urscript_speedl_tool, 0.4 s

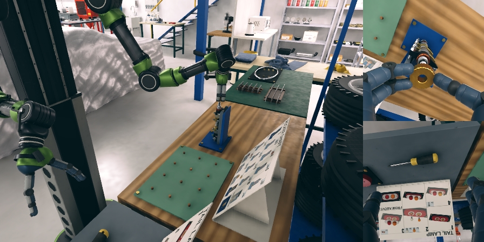R -354 502 464, 50 82 -29, 50 0 86, 126, tips 0 -75 146, 12 74 147, -12 74 147. L 192 447 1010, 0 100 0, 11 0 99, 26, tips 0 22 129, 12 -21 131, -12 -22 130. Base. Camera 1581, 0 49 87, 100 -1 0

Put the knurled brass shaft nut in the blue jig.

speedl(in_tool([0.000, 0.000, 0.000, 0.00, 0.00, 0.00]), a=5) # right
rq_move(0) # right
set_thumb([0.000, 0.000, 0.000]) # right
set_index([0.000, 0.000, 0.000]) # right
set_middle([0.000, 0.000, 0.000]) # right
speedl(in_tool([0.001, 0.001, 0.031, 0.00, 0.00, 0.00]), a=5) # left
rq_move(233) # left
set_thumb([0.000, 0.000, 0.000]) # left
set_index([0.000, 0.000, 0.000]) # left
set_middle([0.000, 0.000, 0.000]) # left
set_base([0.000, 0.000, 0.000])
